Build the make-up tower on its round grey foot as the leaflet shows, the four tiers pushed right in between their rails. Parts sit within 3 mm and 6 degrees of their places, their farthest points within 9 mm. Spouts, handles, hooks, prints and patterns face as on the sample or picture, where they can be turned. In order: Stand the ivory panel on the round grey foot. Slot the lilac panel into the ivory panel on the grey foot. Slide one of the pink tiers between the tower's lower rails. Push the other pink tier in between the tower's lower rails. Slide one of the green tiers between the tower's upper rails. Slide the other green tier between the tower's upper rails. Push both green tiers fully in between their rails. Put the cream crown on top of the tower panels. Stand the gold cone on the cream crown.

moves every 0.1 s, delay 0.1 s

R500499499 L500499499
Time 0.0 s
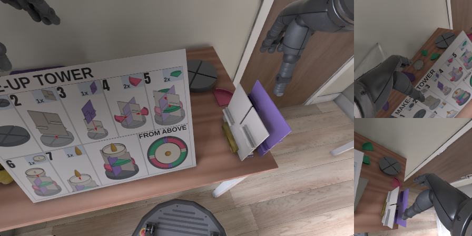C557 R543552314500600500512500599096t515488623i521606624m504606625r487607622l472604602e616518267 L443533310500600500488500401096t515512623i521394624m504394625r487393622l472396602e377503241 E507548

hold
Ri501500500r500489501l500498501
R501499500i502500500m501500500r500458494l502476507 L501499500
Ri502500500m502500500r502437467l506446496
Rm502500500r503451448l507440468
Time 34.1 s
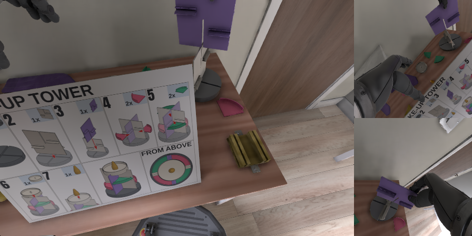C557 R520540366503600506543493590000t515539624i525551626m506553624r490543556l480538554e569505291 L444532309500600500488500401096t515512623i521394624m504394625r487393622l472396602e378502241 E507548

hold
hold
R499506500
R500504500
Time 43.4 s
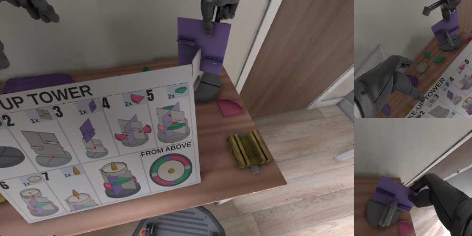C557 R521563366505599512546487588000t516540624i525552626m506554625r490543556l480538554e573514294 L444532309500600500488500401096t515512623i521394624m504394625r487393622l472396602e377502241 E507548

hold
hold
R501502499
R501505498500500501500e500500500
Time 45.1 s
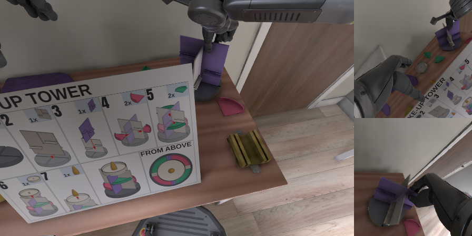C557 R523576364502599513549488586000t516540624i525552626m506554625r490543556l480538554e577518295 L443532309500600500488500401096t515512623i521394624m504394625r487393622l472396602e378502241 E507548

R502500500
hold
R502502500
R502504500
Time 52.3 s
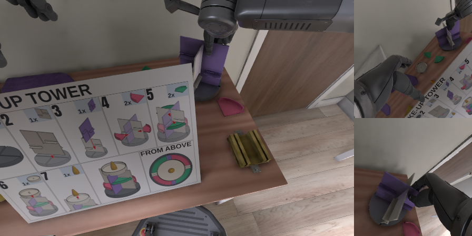C557 R523578364499599514535487593000t516541623i524554627m506554625r490543556l478537554e583521294 L443532309500600500488500401096t515512623i521394624m504394625r487393622l472396602e378502241 E507548

R502505499499497500500
R501506498499501500500
R500507498499502500500
R500509499
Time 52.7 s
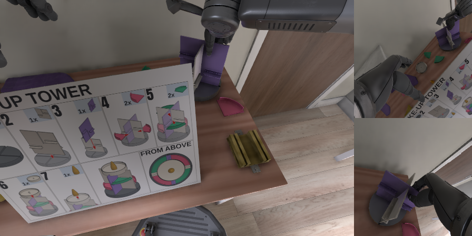C557 R523578365499599514533487593000t517542623i524555627m506554625r490543556l478537554e584522294 L443532309500600500488500401096t515512623i521394624m504394625r487393622l472396602e377502241 E507548

R501511499
R501513499
R500514499
R501499500499500500500
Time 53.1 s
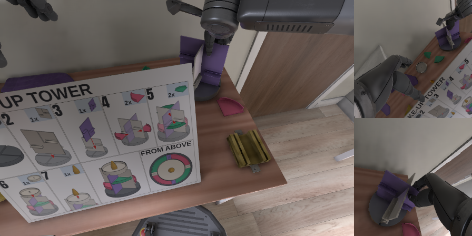C557 R523579365499599515534487593000t517542623i524555627m506555625r490543556l478537554e583522295 L443532309500600500488500401096t515512623i521394624m504394625r487393622l472396602e377502241 E507548

hold
R501500500
hold
R500500498
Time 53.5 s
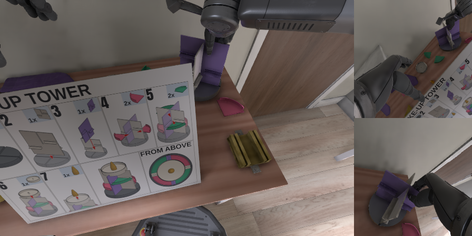C557 R523578365499599514534487593000t517542623i524555627m506555625r490543556l478537554e583522294 L443532309500600500488500401096t515512623i521394624m504394625r487393622l472396602e377502240 E507548

hold
R500499498
R500497498
R500496498
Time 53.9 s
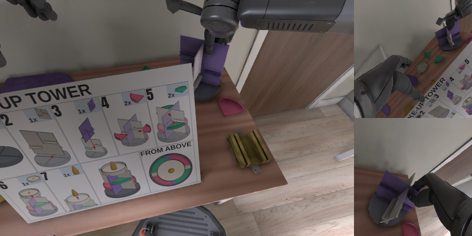C557 R523578364499599514534488593000t517542623i524555627m506555625r490543556l478537554e583522294 L443532309500600500488500401096t515512623i521394624m504394625r487393622l472396602e377502241 E507548

R500495498499501500500
R500495497
R500495497
hold
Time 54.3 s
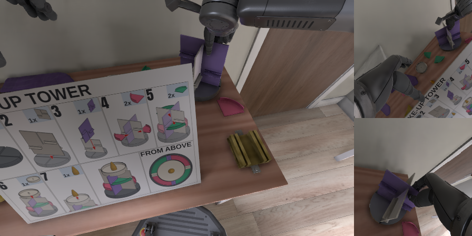C557 R523578364499599513534489593000t517542623i524555627m506554625r490543556l478537554e583521294 L443532309500600500488500401096t515512623i521394624m504394625r487393622l472396602e377502240 E507548

hold
hold
R502499499500499500500
R502499500501498500500
R502499500501497500500
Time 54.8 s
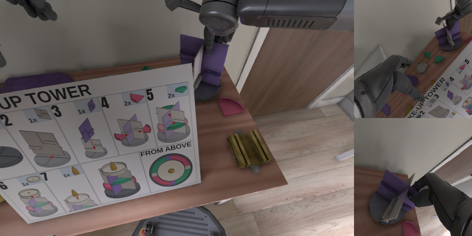C557 R523577364499599513534488593000t517542623i524555627m506554625r490543556l478537554e584521294 L443532309500600500488500401096t515512623i521394624m504394625r487393622l472396602e377502240 E507548

R502500500501497501500
hold
hold
hold
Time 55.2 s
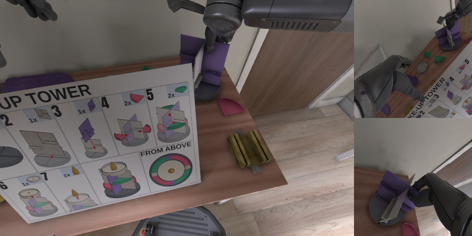C557 R523578364498599514531487594000t517542623i524555627m506554625r490543556l478537554e585522293 L443532309500600500488500401096t515512623i521394624m504394625r487393622l472396602e377502241 E507548

R501499499
hold
R501500498500499500500
R501501498499498500500
R502503499499495500500
R502504500500494500500
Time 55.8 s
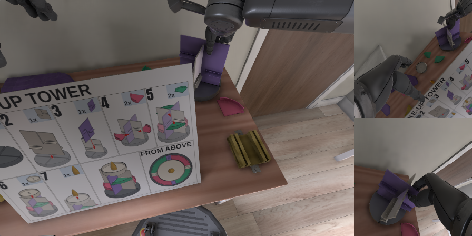C557 R523578364498599513528488595000t517542623i524555627m506554625r490543556l478537554e586522293 L443532309500600500488500401096t515512623i521394624m504394625r487393622l472396602e377502241 E507548

R501503498501502500500
R499503497500510500500
R499503498500505500500
R501503500500495500500e503500499
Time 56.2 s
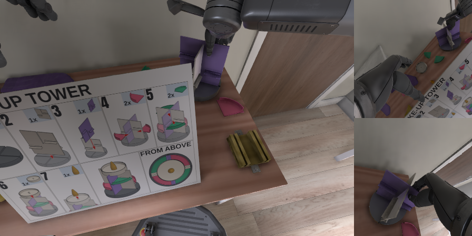C557 R523579364498599514533487594000t517542623i524555627m506554625r490543556l478537554e585523294 L443532309500600500488500401096t515512623i521394624m504394625r487393622l472396602e378502241 E507548

R502504500499495500500
R502504499499500500500
R501506498
R501508498
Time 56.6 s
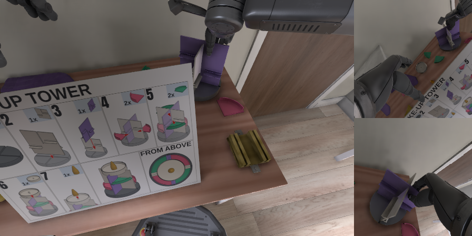C557 R523579364498599514529487595000t517542623i524555627m506554625r490543556l478537554e585522294 L443532309500600500488500401096t515512623i521394624m504394625r487393622l472396602e377502241 E507548

R501510498
R502512499
R502514499
R501500500500500500500
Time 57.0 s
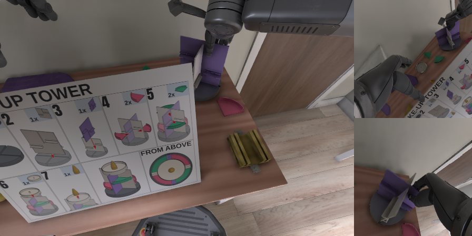C557 R523579365497599515530487595000t518542623i524556627m506554625r490543555l478537554e585523294 L443532309500600500488500401096t515512623i521394624m504394625r487393622l472396602e377502241 E507548

R501499500499500500500
hold
hold
R501500498
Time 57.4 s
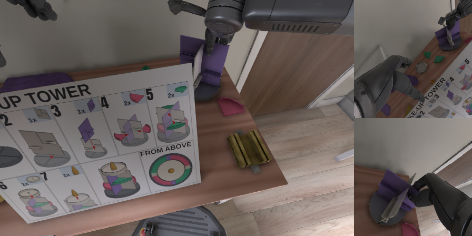C557 R523579364497599514529487595000t518542623i524556627m506554625r490543556l478537554e585523293 L443532309500600500488500401096t515512623i521394624m504394625r487393622l472396602e377502240 E507548

hold
hold
R503499497500500501500
R505497496500500502500
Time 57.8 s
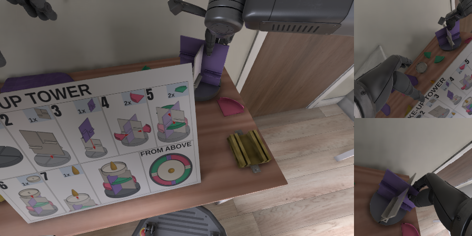C557 R523579364497599514529487595000t518542623i524556627m506554625r490543556l478537554e585523294 L443531309500600500488500401096t515512623i521394624m504394625r487393622l472396602e377502241 E507548

R506495496501499503500
R506495497501499503500
R504495497
R501496498501500501500
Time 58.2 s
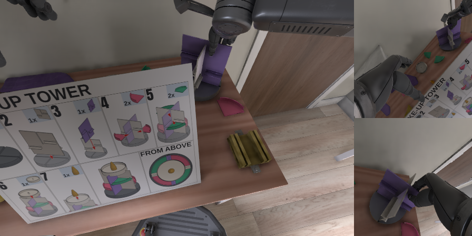C557 R525578363494599514529488595000t518542623i524556627m506554625r490543556l478537554e589523292 L443531309500600500488500401096t515512623i521394624m504394625r487393622l472396602e377502240 E507548

hold
hold
R501498499
hold
R502499499500499501500
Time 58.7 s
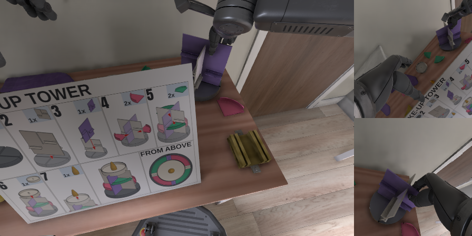C557 R525578363494599515529487595000t518542623i524556627m506554625r490543556l478537554e589523292 L443531309500600500488500401096t515512623i521394624m504394625r487393622l472396602e377502240 E507548

R502499499500498501500
R501500499500498500500
R501501499500498500500
R501502499
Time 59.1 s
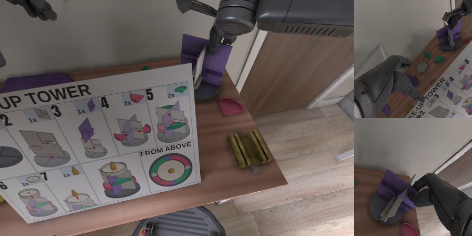C557 R525578363493599515527487596000t518542623i524556627m506554625r490543556l478537554e590523291 L443531309500600500488500401096t515512623i521394624m504394625r487393622l472396602e377502240 E507548

R501503499500500500500
R501504499500501500500
R500504499499502500500
R500504498499502500500
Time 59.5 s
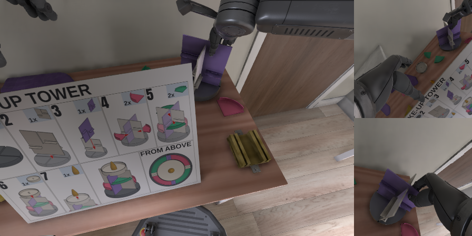C557 R525579363493599515527487595000t518542623i524555627m506554625r490543556l478537554e590524292 L443532309500600500488500401096t515512623i521394624m504394625r487393622l472396602e377502241 E507548

R500504498
R501504498500501500500
hold
hold
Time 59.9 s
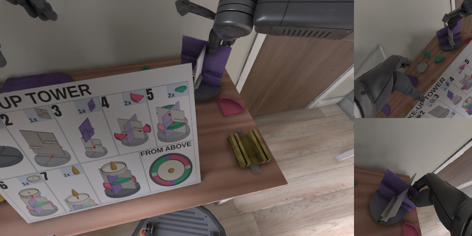C557 R525579363493599516529487595000t518542623i524556627m506554625r490543556l478537554e590524292 L443532309500600500488500401096t515512623i521394624m504394625r487393622l472396602e377502241 E507548

R501504499499501500500
R501506499499502500500
R501507498499503500500
R500508498
R500508499500502500500
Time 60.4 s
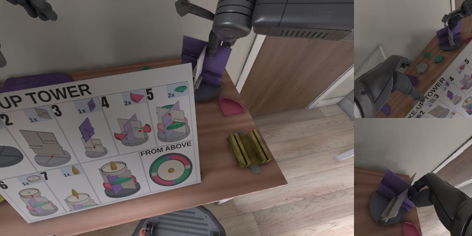C557 R525580363493599516531487594000t518542623i524555627m506554625r490543556l478537554e589524293 L443532309500600500488500401096t515512623i521394624m504394625r487393622l472396602e377502241 E507548

R500508499
hold
R500506499
hold
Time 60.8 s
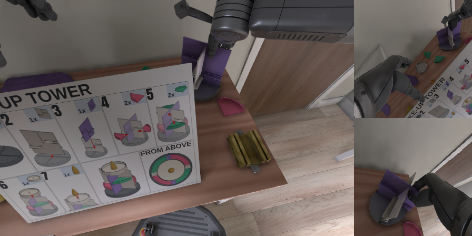C557 R525581363493598516533486594000t518542623i524555627m506554625r490543556l478537554e589525293 L443532309500600500488500401096t515512623i521394624m504394625r487393622l472396602e377502241 E507548

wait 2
R498506500498501498500
R497507501497501497500
R495507502497500496500
R496507501498500496500e487498505
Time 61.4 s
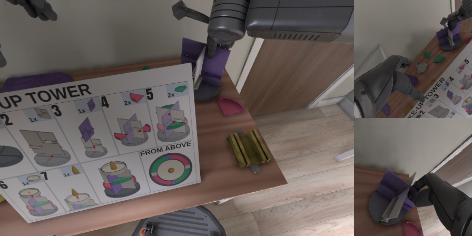C557 R524582364496599515533487594000t517542623i524555627m506554625r490543556l478537554e586525294 L443532309500600500488500401096t515512623i521394624m504394625r487393622l472396602e377502241 E507548

R497508501498500497500
R499509500
R500509499
R501509499
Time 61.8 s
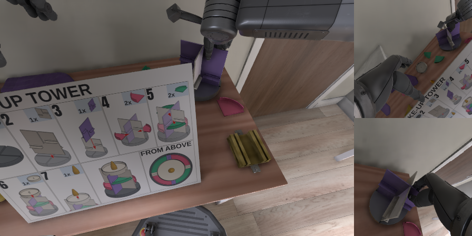C557 R523583364499599514532487594000t518542623i524555627m506554625r490543556l478537554e584524295 L443532309500600500488500401096t515512623i521394624m504394625r487393622l472396602e377502241 E507548

hold
R502509499
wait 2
R501508499t501511496i498493498m500494498
R501506499t499500500i500499500m500499500
R501504499t500499500i500501500m500501500
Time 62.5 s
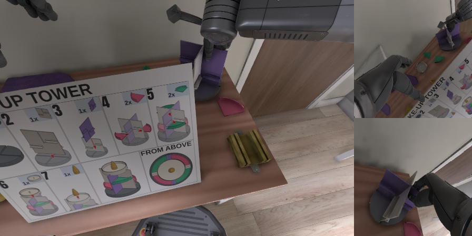C557 R523583364499599514532487594000t518542623i524556627m507555626r490543556l478537554e584525295 L443532309500600500488500401096t515512623i521394624m504394625r487393622l472396602e378502241 E507548

R501503499t500498500i500501500m500501500
R501502499i499502499m500502499
R501502499500500500500t500498500i499503500m500503500
Rt499490500i499510499m500508500r500499502l500500501
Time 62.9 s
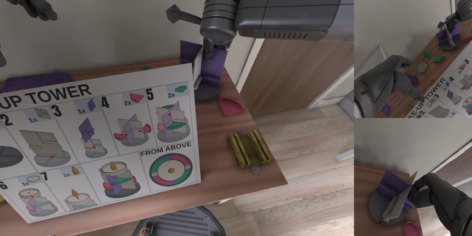C557 R523583364500599513532488594003t518539623i524558627m507557625r490543555l478537554e584524295 L443532309500600500488500401096t515512623i521394624m504394625r487393622l472396602e378502241 E507548

Rt498488501i500508499r500497507l501501503
Rt498492501i500505499r501496509
R501502498t499498501i501500500m500501500r500498511l501500502
R501499498t499497501i500503500m500504500r500500509l501500501
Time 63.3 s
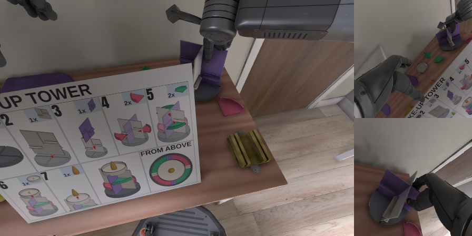C557 R523583364500599513532487594022t516529624i523566626m507564626r490539562l479538557e584524295 L443531309500600500488500401096t515512623i521394624m504394625r487393622l472396602e378502241 E507548

R501495499t500497500r500501509l500500501
R502485500r500501507l500501501
R503474499500499500500
R511469492500494500500r500501498l500501501e514483487
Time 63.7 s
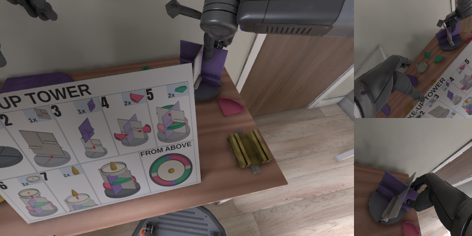C557 R523579364500599513532488594028t515526624i523569626m507568626r490540571l479538558e584523294 L443532309500600500488500401096t515512623i521394624m504394625r487393622l472396602e377502240 E507548

R521471483500489500500i500499500r500501496e531486479
R532475477500484499500e546492471
R536478474500481499500r500500498e550499467
R538480474500479499500e548502464
